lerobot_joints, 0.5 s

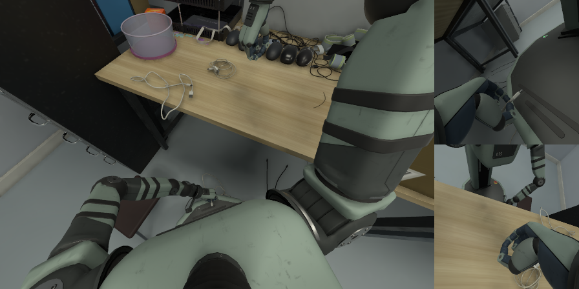R joints 154 7 -5 73 -18 -91 -90, 477 -284 885, -3 -51 -86, -23 84 -49, 0, tips 14 34 90, 16 43 92, 5 37 58, -9 34 52. L joints 57 14 49 82 7 -9 -122, 225 -32 288, -25 -7 -97, 16 98 -11, 0, tips 15 -31 91, 16 -44 92, 5 -37 53, -8 -37 47. Torso joints 418. Camera 115 -22 1132, 45 -16 -88, -33 -94 0
{"right_j1.pos": 154.3, "right_j2.pos": 7.4, "right_j3.pos": -5.5, "right_j4.pos": 72.9, "right_j5.pos": -18.1, "right_j6.pos": -90.7, "right_j7.pos": -89.9, "right_grip.pos": 0, "right_thumb_x.pos": 14.1, "right_thumb_y.pos": 33.8, "right_thumb_z.pos": 90.5, "right_index_x.pos": 15.9, "right_index_y.pos": 43.3, "right_index_z.pos": 91.9, "right_middle_x.pos": 5.4, "right_middle_y.pos": 36.5, "right_middle_z.pos": 58.5, "right_ring_x.pos": -8.8, "right_ring_y.pos": 34.1, "right_ring_z.pos": 52.5, "left_j1.pos": 56.5, "left_j2.pos": 13.7, "left_j3.pos": 49.0, "left_j4.pos": 81.8, "left_j5.pos": 7.4, "left_j6.pos": -8.8, "left_j7.pos": -122.4, "left_grip.pos": 0, "left_thumb_x.pos": 14.6, "left_thumb_y.pos": -30.8, "left_thumb_z.pos": 90.7, "left_index_x.pos": 15.9, "left_index_y.pos": -43.9, "left_index_z.pos": 92.2, "left_middle_x.pos": 5.2, "left_middle_y.pos": -37.5, "left_middle_z.pos": 52.6, "left_ring_x.pos": -8.3, "left_ring_y.pos": -36.5, "left_ring_z.pos": 47.0, "t1.pos": 417.7}

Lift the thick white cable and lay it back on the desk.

{"right_j1.pos": 154.3, "right_j2.pos": 7.4, "right_j3.pos": -5.6, "right_j4.pos": 73.2, "right_j5.pos": -18.1, "right_j6.pos": -90.5, "right_j7.pos": -89.9, "right_grip.pos": 0, "right_thumb_x.pos": 15.1, "right_thumb_y.pos": 35.2, "right_thumb_z.pos": 89.6, "right_index_x.pos": 16.0, "right_index_y.pos": 42.3, "right_index_z.pos": 90.8, "right_middle_x.pos": 5.3, "right_middle_y.pos": 36.6, "right_middle_z.pos": 57.9, "right_ring_x.pos": -8.8, "right_ring_y.pos": 34.1, "right_ring_z.pos": 52.6, "left_j1.pos": 63.5, "left_j2.pos": 20.0, "left_j3.pos": 56.7, "left_j4.pos": 86.9, "left_j5.pos": 14.7, "left_j6.pos": -22.5, "left_j7.pos": -107.8, "left_grip.pos": 0, "left_thumb_x.pos": 15.6, "left_thumb_y.pos": -42.3, "left_thumb_z.pos": 84.7, "left_index_x.pos": 18.0, "left_index_y.pos": -32.4, "left_index_z.pos": 84.8, "left_middle_x.pos": 5.2, "left_middle_y.pos": -37.5, "left_middle_z.pos": 52.5, "left_ring_x.pos": -8.3, "left_ring_y.pos": -36.6, "left_ring_z.pos": 47.1, "t1.pos": 418.8}
